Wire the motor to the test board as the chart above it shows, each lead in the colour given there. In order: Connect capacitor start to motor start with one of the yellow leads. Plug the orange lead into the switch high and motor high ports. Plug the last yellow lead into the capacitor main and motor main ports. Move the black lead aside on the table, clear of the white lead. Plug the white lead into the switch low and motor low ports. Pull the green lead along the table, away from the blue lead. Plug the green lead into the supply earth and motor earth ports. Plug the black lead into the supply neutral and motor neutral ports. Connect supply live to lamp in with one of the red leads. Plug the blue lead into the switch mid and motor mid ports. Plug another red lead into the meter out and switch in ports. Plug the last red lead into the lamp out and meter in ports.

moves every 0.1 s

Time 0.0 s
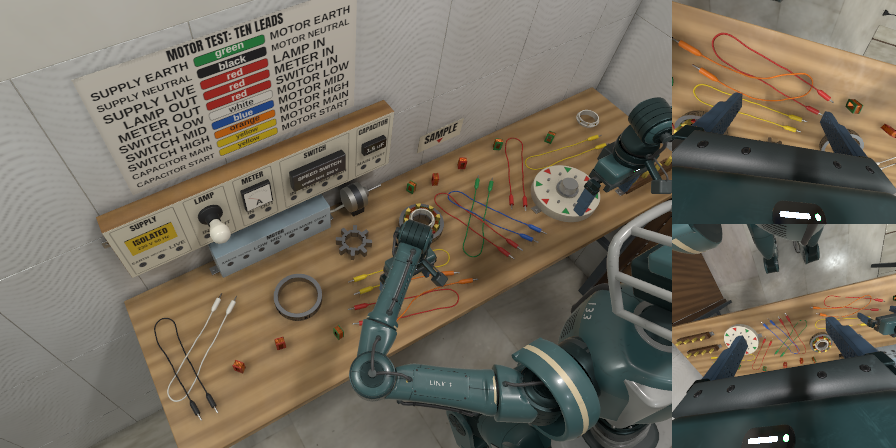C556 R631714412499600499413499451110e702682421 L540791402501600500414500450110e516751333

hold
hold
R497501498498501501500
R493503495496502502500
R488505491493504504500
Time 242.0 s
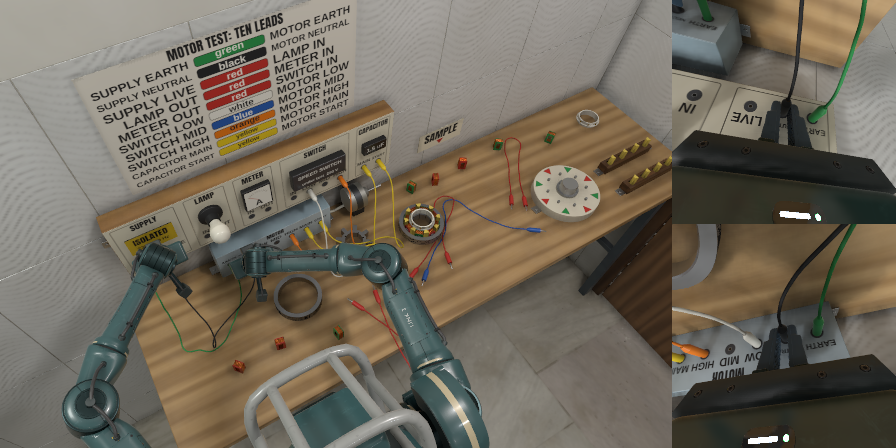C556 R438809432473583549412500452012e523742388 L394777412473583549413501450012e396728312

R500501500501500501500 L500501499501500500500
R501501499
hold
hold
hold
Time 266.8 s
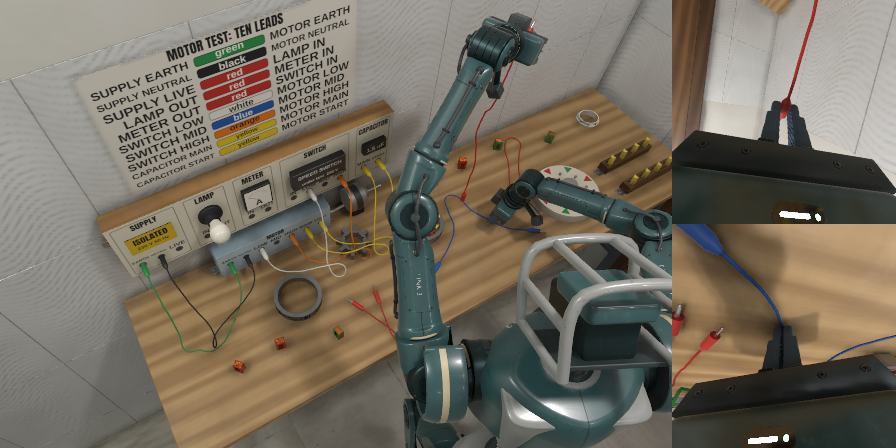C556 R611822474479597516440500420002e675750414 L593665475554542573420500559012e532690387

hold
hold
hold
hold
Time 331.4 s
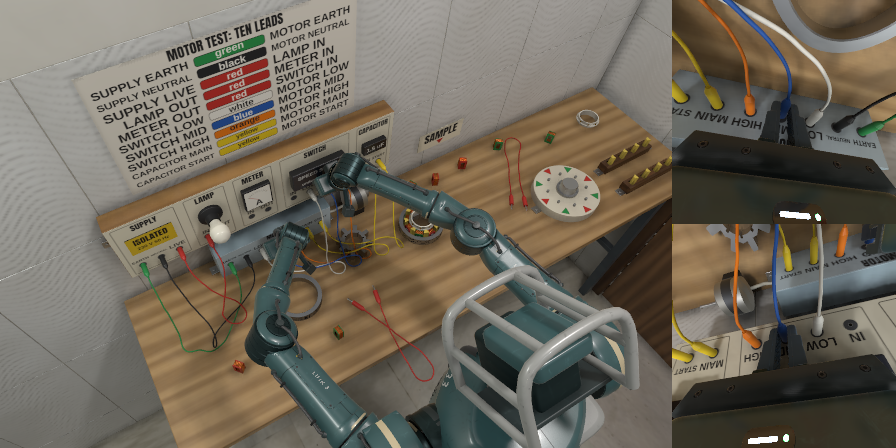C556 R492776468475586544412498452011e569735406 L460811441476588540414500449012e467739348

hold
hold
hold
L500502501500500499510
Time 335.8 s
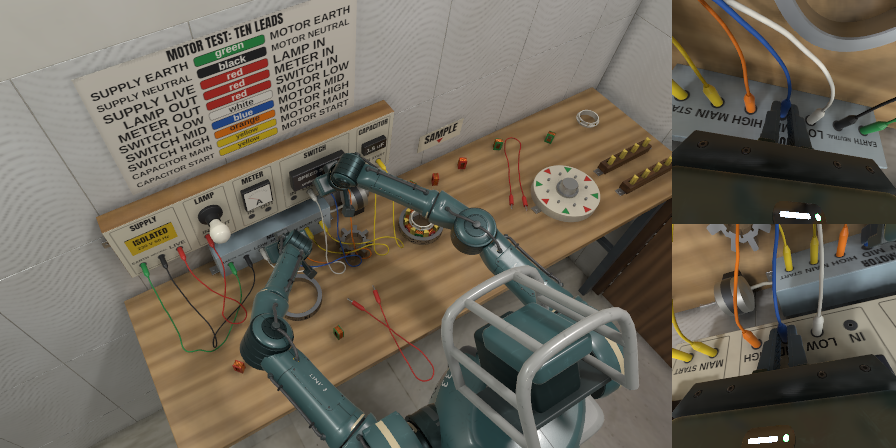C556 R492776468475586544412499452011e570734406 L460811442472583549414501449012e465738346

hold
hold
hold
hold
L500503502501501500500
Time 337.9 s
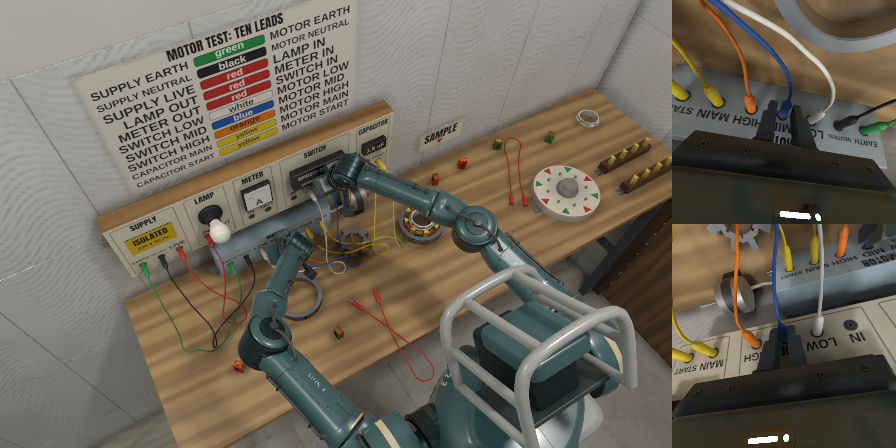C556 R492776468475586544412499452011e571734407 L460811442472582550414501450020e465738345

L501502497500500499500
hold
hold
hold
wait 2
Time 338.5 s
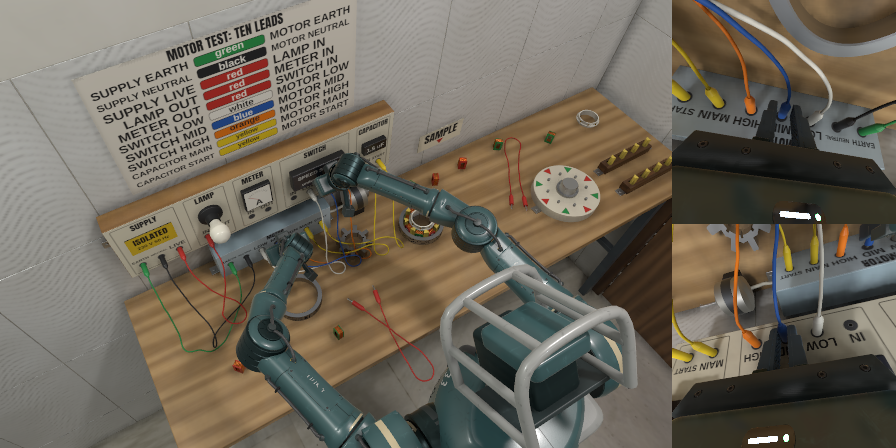C556 R492776468475586544412499452011e571734407 L460811441472582550414501450020e464738344

L499501500
hold
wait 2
L500501501500500500480
hold
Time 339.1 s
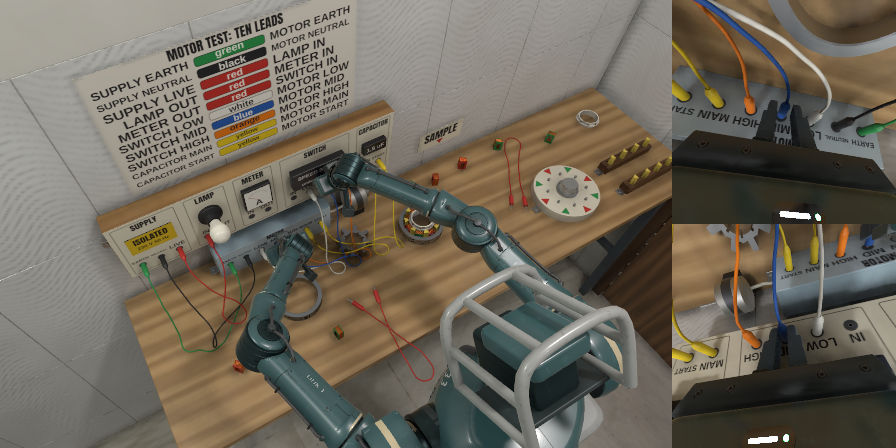C556 R492776468475586544412499452011e571734407 L460811441472582550414501450017e464737344

hold
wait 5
L499501501
L498501503
L497501505
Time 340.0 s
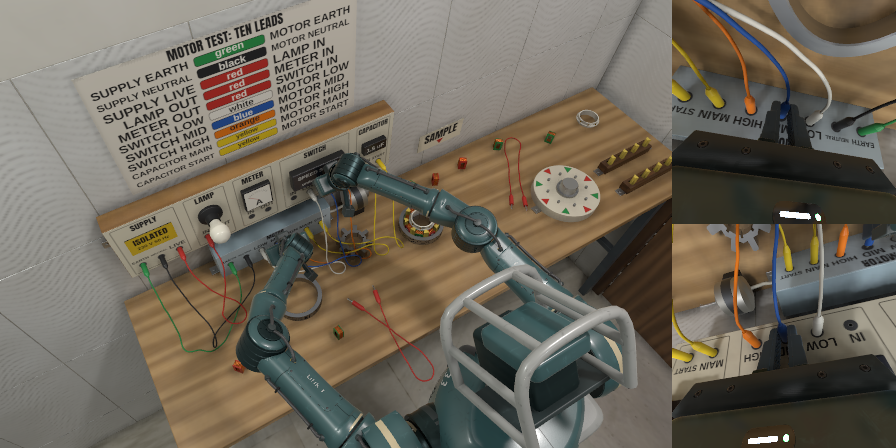C556 R492776468475586544412499452011e571734407 L460811441472582550414501450012e464738344

L495501507
L494502509
L493502510
L494501509
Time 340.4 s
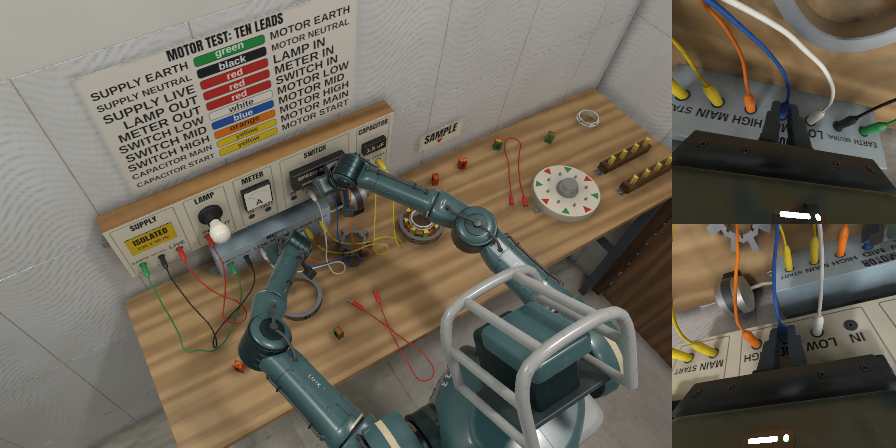C556 R492776468475586544412499452011e570735406 L460811442473583549414501450012e465738345

R499502501 L499502501501500500500
hold
hold
hold
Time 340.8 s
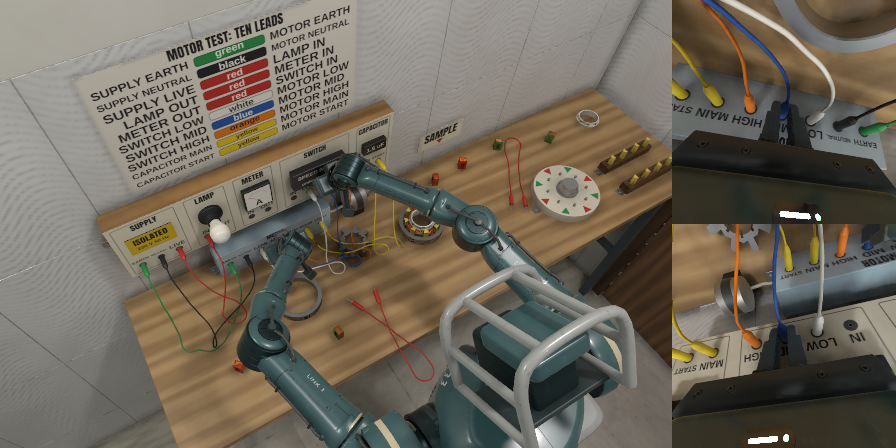C556 R492776468475586544412499452011e571734407 L459811442472582550414501450012e464738345

hold
hold
L499501501
L500501500
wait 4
R500501501
hold
hold
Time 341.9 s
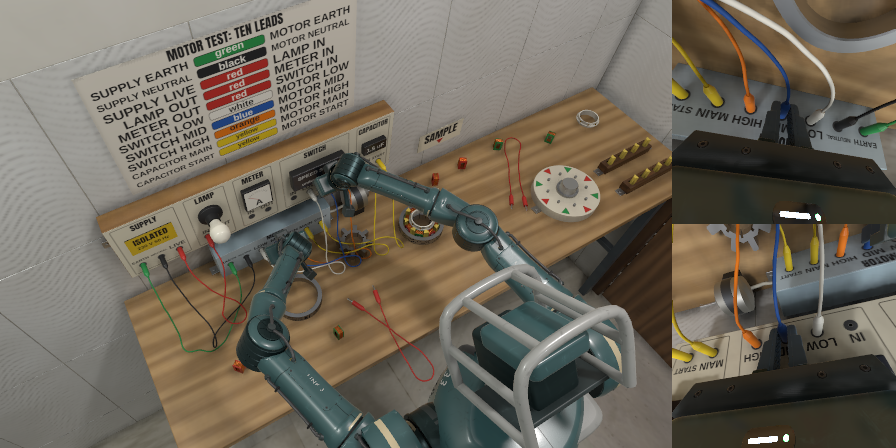C556 R492776468475586544412499452011e571734407 L459811442472582550414502450012e464738345

hold
R500500500
hold
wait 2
R500500500500500500515 L500501500500500500514
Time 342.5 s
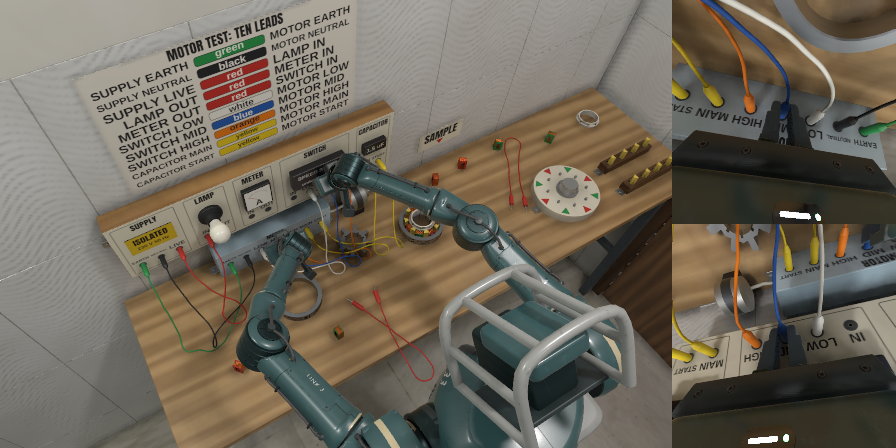C556 R492776468475586544412499452011e572734407 L459811442472582550414502450012e464738345

hold
hold
hold
hold
hold
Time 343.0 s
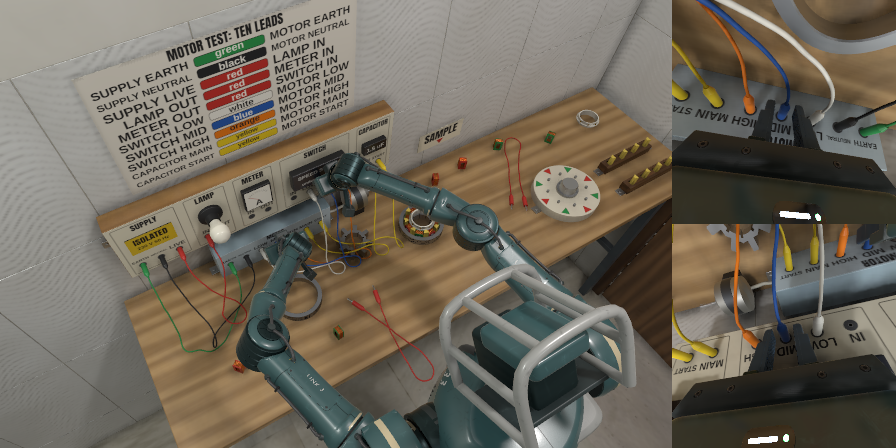C556 R492776468475586544412499452026e572734407 L460811441472582550414502450026e464738345

R500499500 L501498499
R502494497 L503489494
R504486493 L507479487
R508477487 L512468478
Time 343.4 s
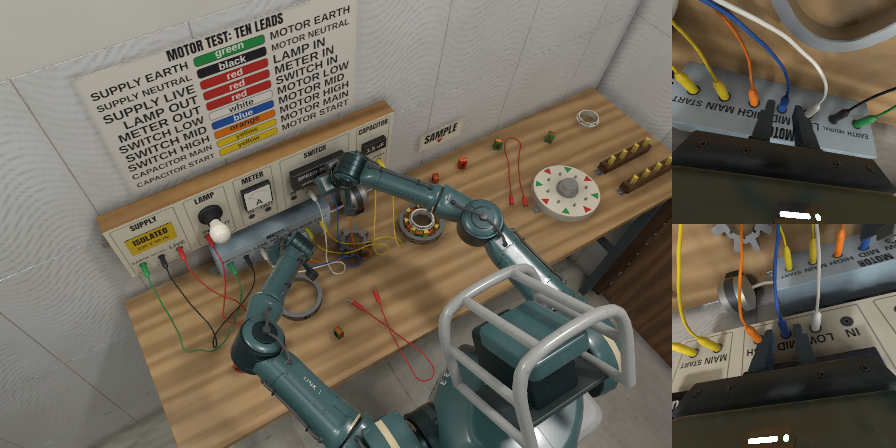C556 R493772466474586544412499452026e574732408 L462805438472582550414502450026e462735342

R510471482 L516463471e489470476
R514474477 L518463466e490469473
R516480473500500499500 L521469462
R518487470 L524476459499501501500
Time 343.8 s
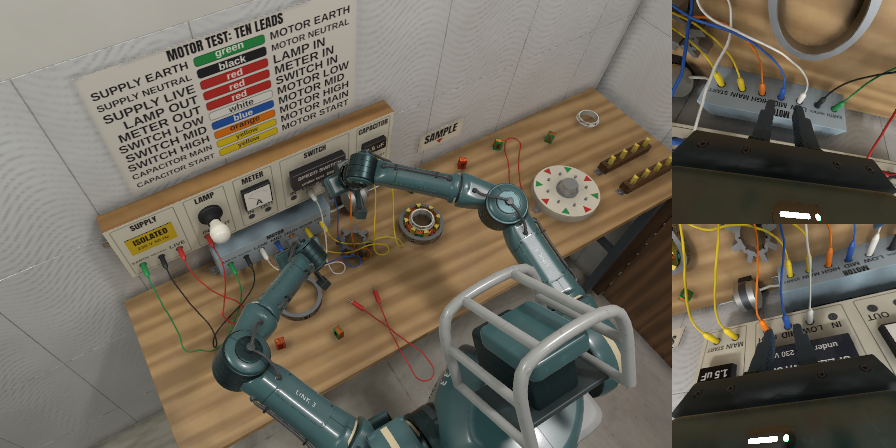C556 R499762456475586544412499452026e584723412 L470790423472582550413501450026e458723331

R519492468e526482506 L527484457499503501500
R521497468e526483505 L530496456499505500500
R523500469500499499500 L533507458499507500500
R527506475500497499500 L538513464499507500500e498497493
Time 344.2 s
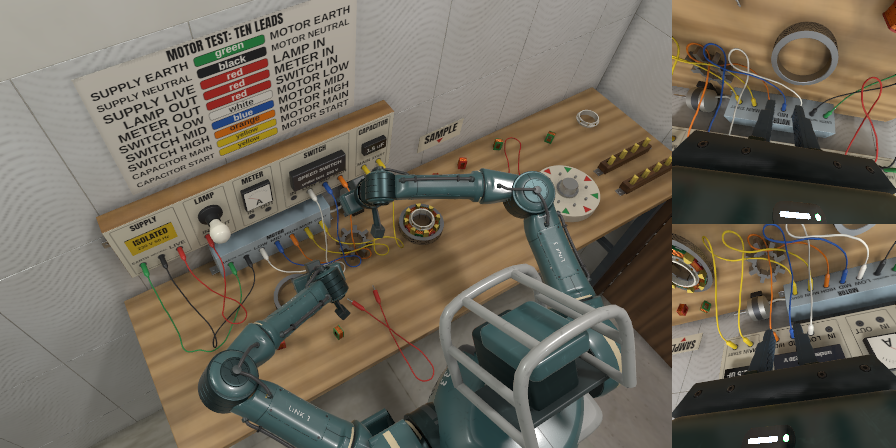C556 R508760442474586545413500451026e596716415 L484789405476582552410500457026e454719320

R530511482500496500500 L544513471500507500500e504497505
R532516492500494500500 L550512479500507500500e510497518
R532519499500493501500 L553511486499506500500
R531522502501492501500 L554511491499505500500
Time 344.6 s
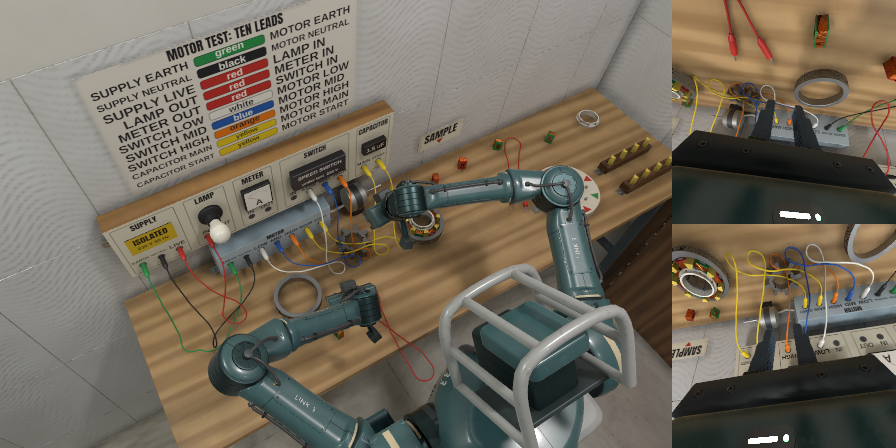C556 R522767439469585543418499443026e611717419 L505794397480582554406500466026e458717327

R529524502501491500500 L554511495500505500500
R523527498501489501500 L552516499500505500500e531505542
R516530492501488501500 L545523505500505500500e532511540
R506533486501488501500e514514503 L528532516e524522534
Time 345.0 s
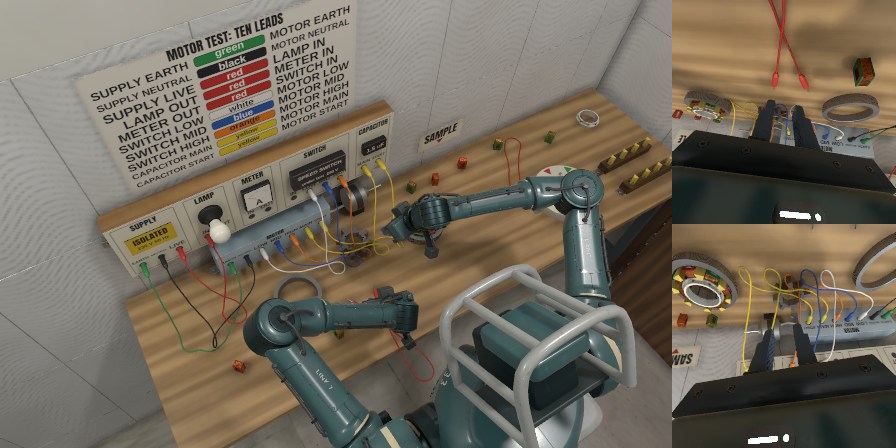C556 R531779438462583540428500430026e625724422 L526802398484582555404499472026e470720345

R497531482501488501500 L510538523e513529524
R494525484501490501500 L499535522500501499500e506524514
R496517488501494501500 L496525516
R498508494500497501500 L497512508
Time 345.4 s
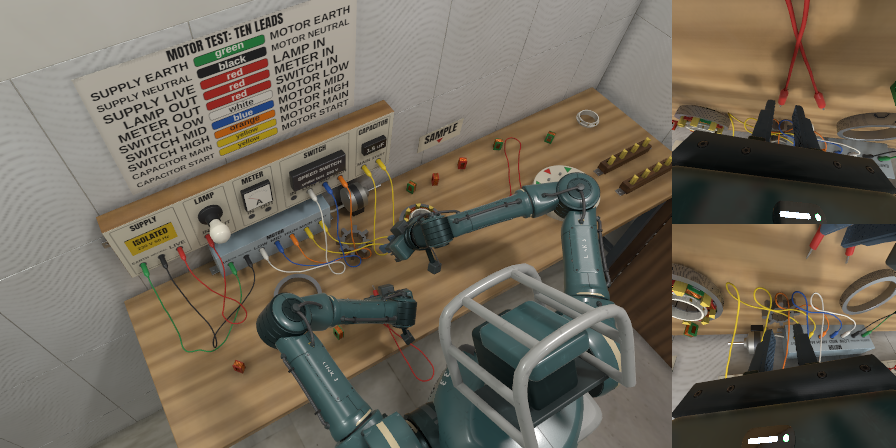C556 R529789432456582536437500422026e626728423 L526815406484582555404500473026e474730352

L498504502
R500500500
hold
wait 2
L500498500
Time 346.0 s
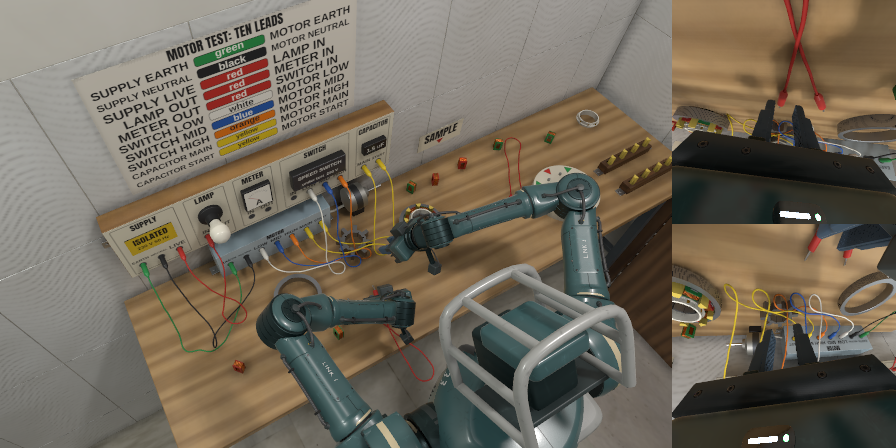C556 R529789432455582535438500422026e626729424 L526815406485582555404500473026e474731352

L501498500
hold
L500500500
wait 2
L500501500
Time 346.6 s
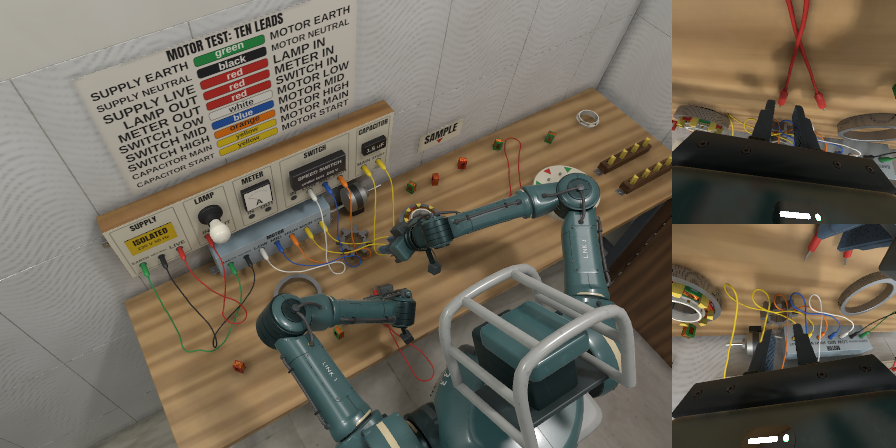C556 R529789432455582535438500422026e626729424 L526815406485582555404500473026e474731352

L500503501500499500500
L501505502500498500500
L501505502500498500500
L501505501500498500500
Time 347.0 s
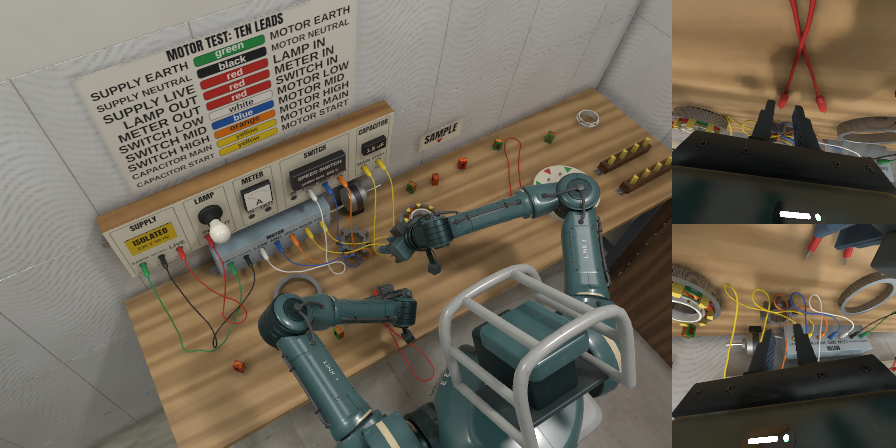C556 R529789432455582535438500422026e626729424 L526816407484582555404500471026e475732353

L500505502
L499505502500498500500
L499505503
L500505503
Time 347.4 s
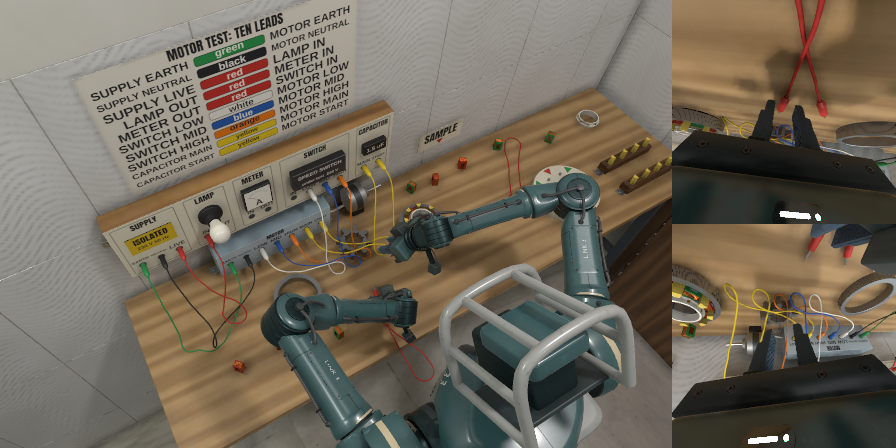C556 R529789432455582535438500422026e626729424 L526819407482582555405500469026e476734354

L499504503
L499504504
L499504504500499500500
L499504504
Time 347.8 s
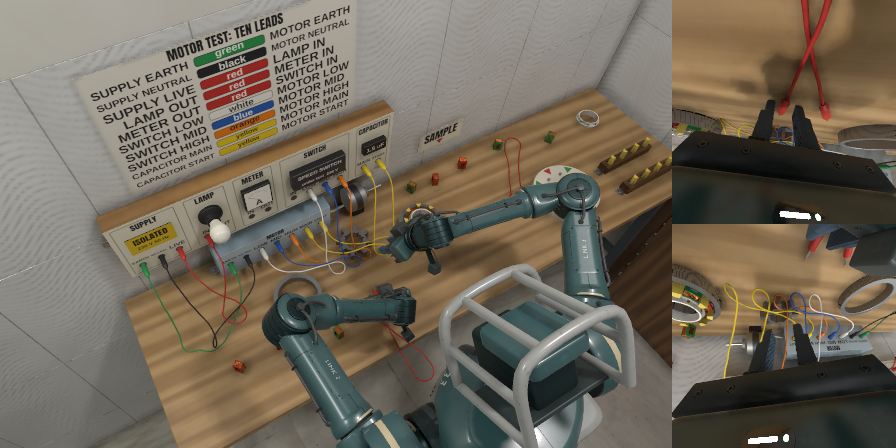C556 R529789432455582535438500422026e626729424 L526820409482582554405500468026e476736355

L499503504
L499503504
L499504504
L498504504
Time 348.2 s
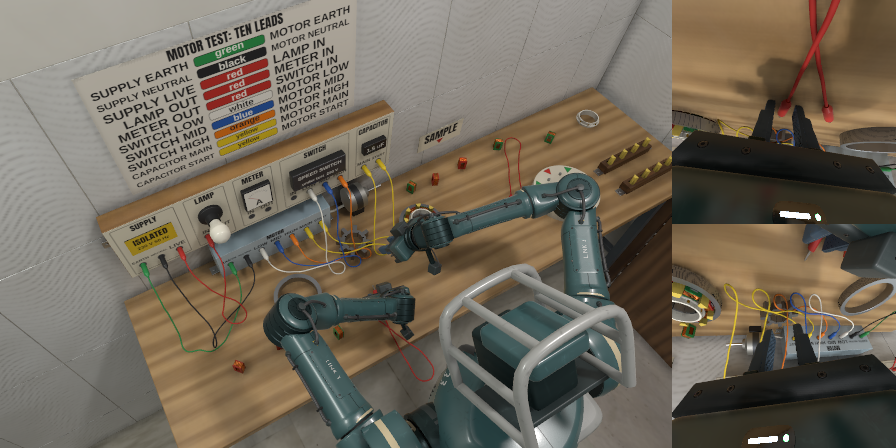C556 R529789432455582535438500422026e626729424 L525822410482582554405500468026e476737355

L500500500
hold
hold
hold
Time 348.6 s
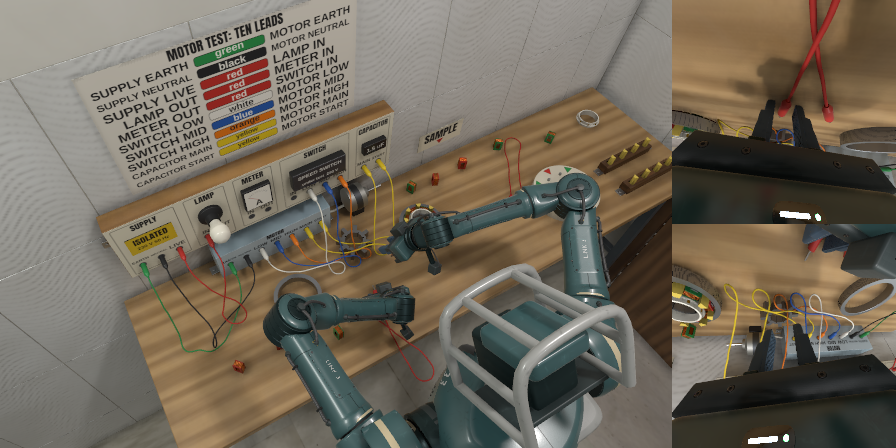C556 R529789432455582535438500422026e626729424 L525822411482582554405500468026e476737355

hold
hold
L500500500500500500474
hold
hold
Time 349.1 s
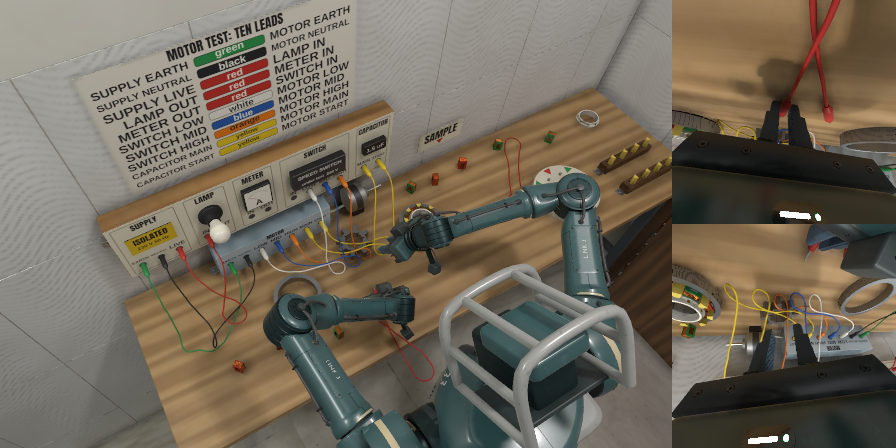C556 R529789432455582535438500422026e626729424 L525822411482582554405500468012e476737355

hold
hold
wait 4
L500493500
L500482500
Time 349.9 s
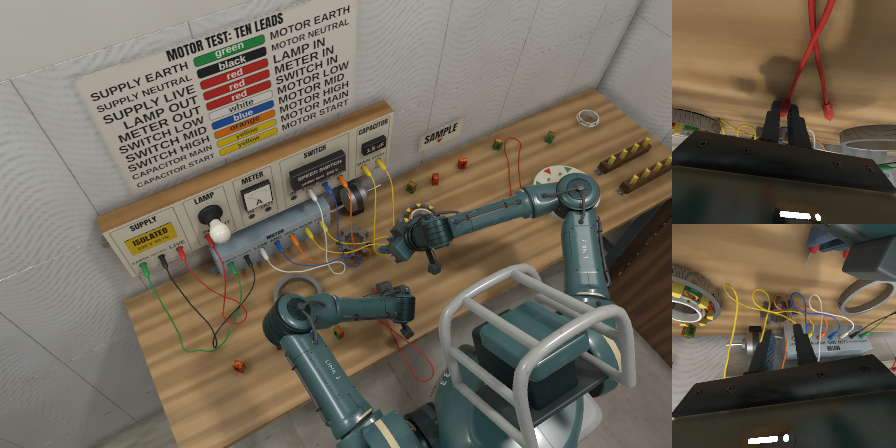C556 R529789432455582535438500422026e626729424 L525820411482582554405500468012e476736355

L496469498
L491459495500499501500e492471486
L482458490500497501500e486469479
L472464484499495500500e480474472
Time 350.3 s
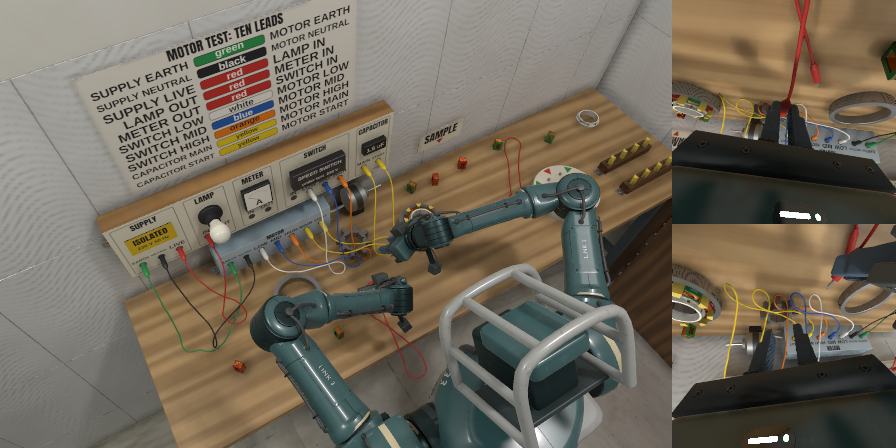C556 R529789432455582535438500422026e626729424 L520803407480582554406499465012e472725349

R505502495 L465471481500494500500e474480466
R511504487 L462474479500493500500e475483463
R518506477 L462473479500492500500e477484461
R521509468500499500500 L464470480499491500500e480485461
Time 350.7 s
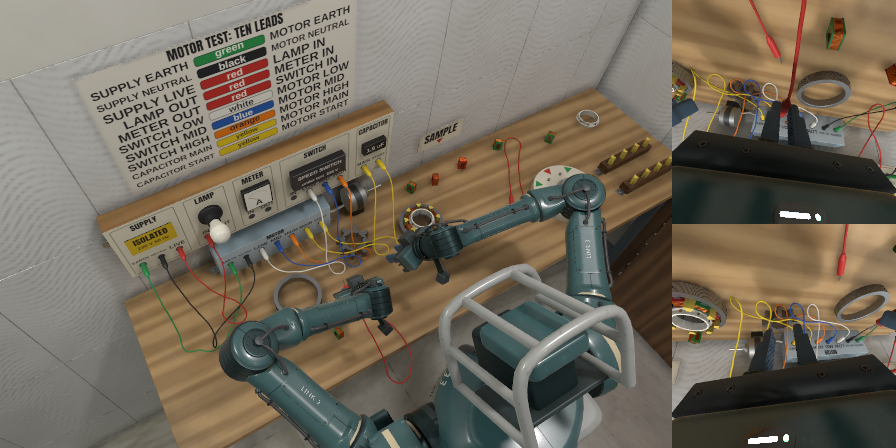C556 R534791424455582535438500422026e629729423 L504791398475582552410500456012e461717333

R513510461 L471464484499490500500e489483467
R499510457 L480458489500488500500e498480476
R486508456501499500500 L488460494500489501500e504481486
R479508459 L494469497500491500500e506485493
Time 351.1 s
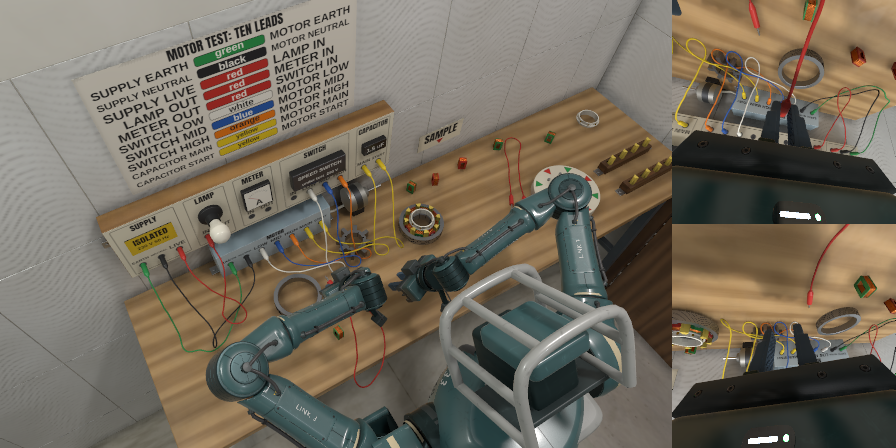C556 R533795406455582535439500421026e622729424 L496775394467582547418500442012e459710321

R475513464 L498482499500494500500
R472520472 L500493500
R472528487
R475535503e476522499
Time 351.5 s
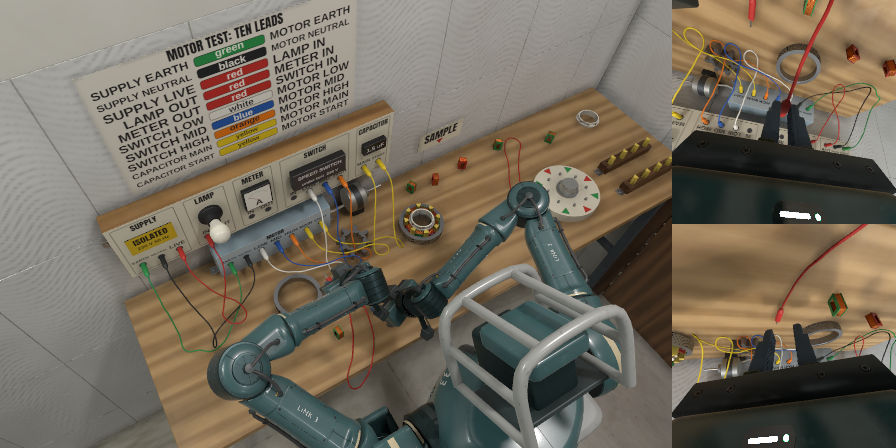C556 R521805397455582535439500421026e602735423 L496772394465582545421500439012e460707321

R481533511e487520500
R486525510e491517499
R492515506e496508500 L500500500
R497506503e499504500
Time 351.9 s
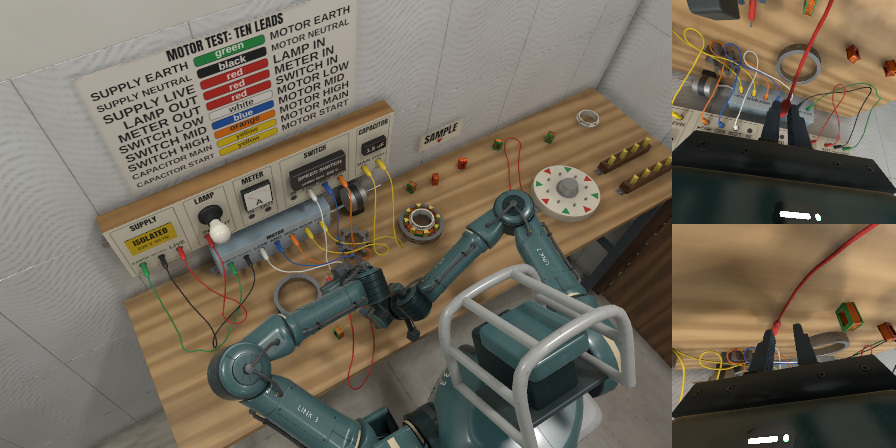C556 R516814400455582535439501421026e597742422 L496771394465582546420500439012e460708321

Re500499500
hold
hold
hold
R500500500500500500503
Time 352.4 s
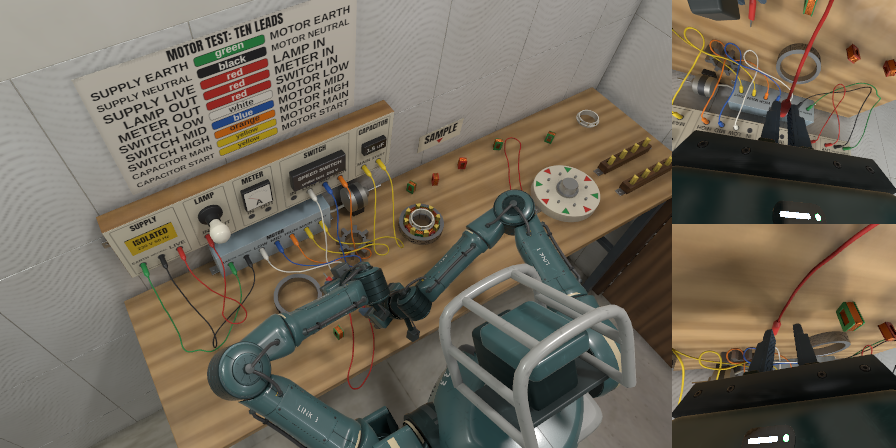C556 R516814400455582535439500421026e597741422 L496772394465582546420500439012e460707321

R500501501500501500500
R499502503500503500500
R498503504500504500500
R498503504500505500500
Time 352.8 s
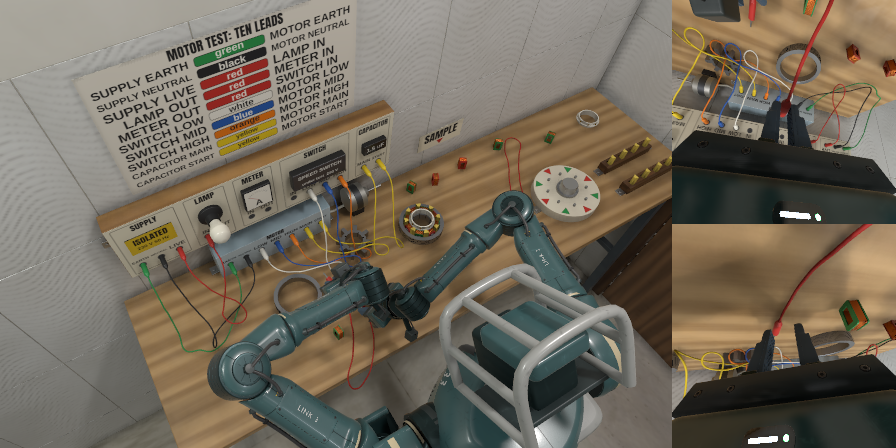C556 R515815401456582537436500423029e596742422 L496772394465582546420500439012e460708321

R499504504500505500500
R499504504500505501500
R498503504500505501500
R498503504500504500500
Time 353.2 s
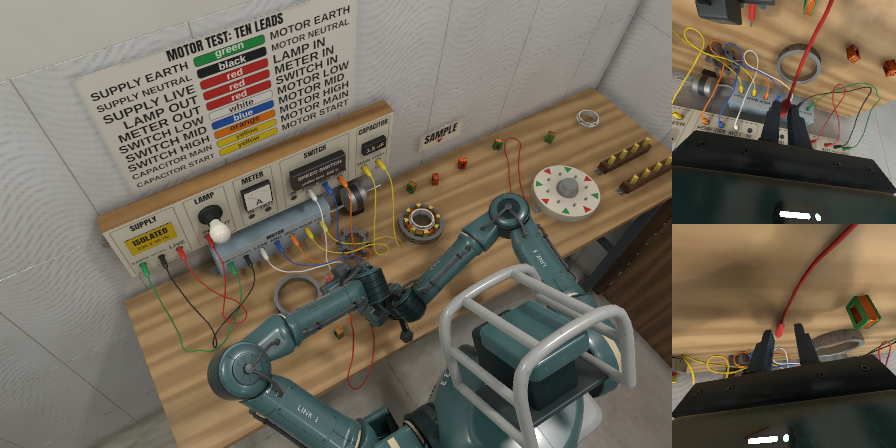C556 R515817403458582540431500428029e595744422 L496772394465582546420500439012e460708321

R498504504500504499500
R499504504500504500500
R498503504500503500500
R498503504500502500500
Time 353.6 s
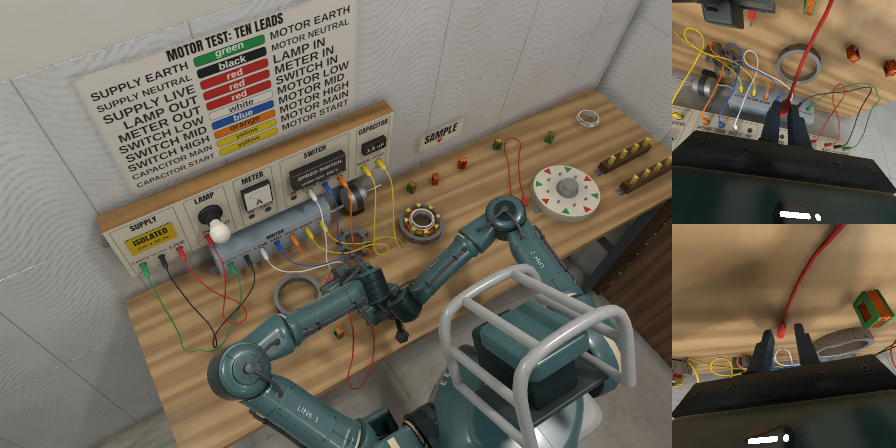C556 R514818405461582542427500432029e594746421 L496772394465582546420500439012e460708321

R498504503
R498504504500501500500
R498504504
R498503503500501500500
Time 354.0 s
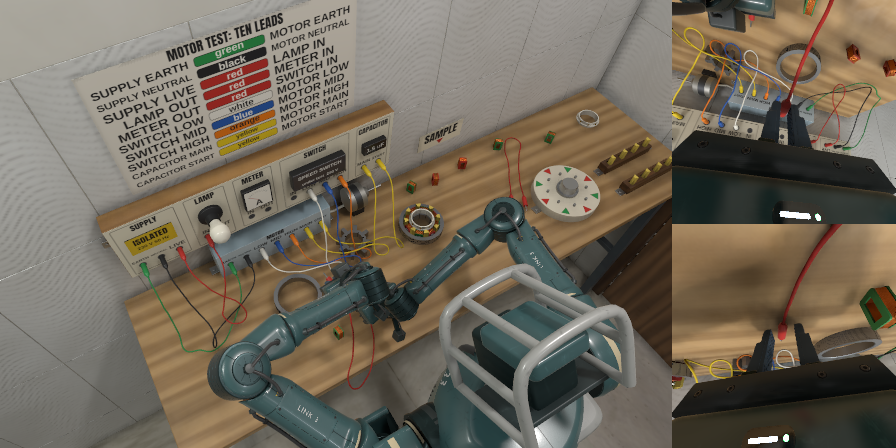C556 R513820407462582543426500433029e593747421 L496772394465582546420500439012e460707321

R498503503
R498503504
R498504504
R498503504
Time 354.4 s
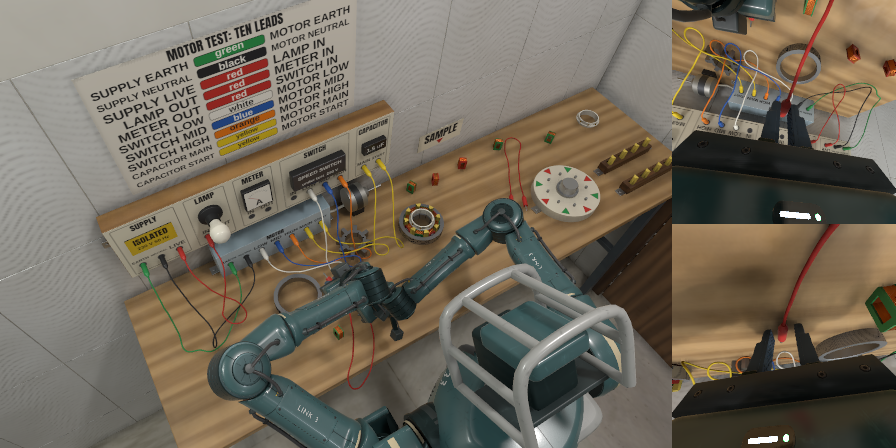C556 R512821408462582543425500433029e593748421 L496772394465582546420500439012e460707321

R500500500
hold
hold
hold
hold
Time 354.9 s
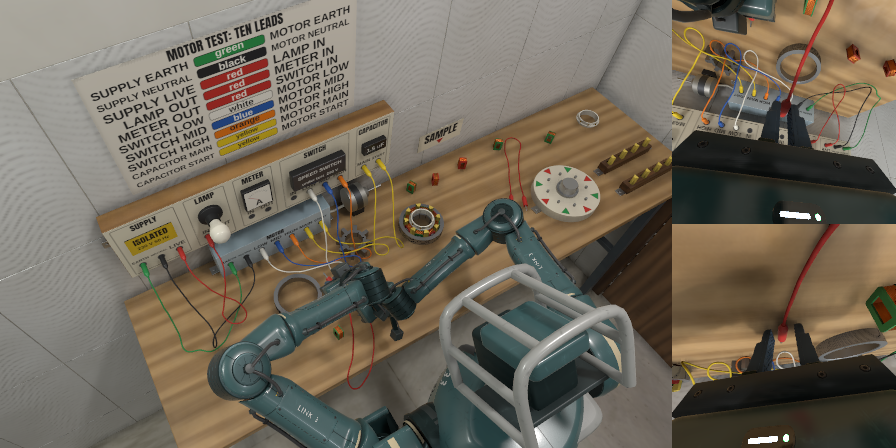C556 R512821408462582543425500433029e593748421 L496772394465582546420500439012e460708321

hold
R500500500500500500471
hold
hold
hold
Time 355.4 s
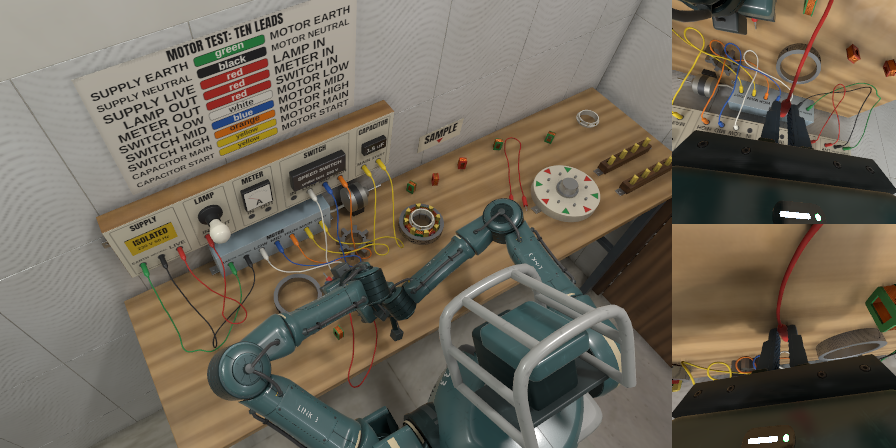C556 R512821408462582543425500433012e593748421 L496772394465582546420500439012e460708321

hold
hold
hold
hold
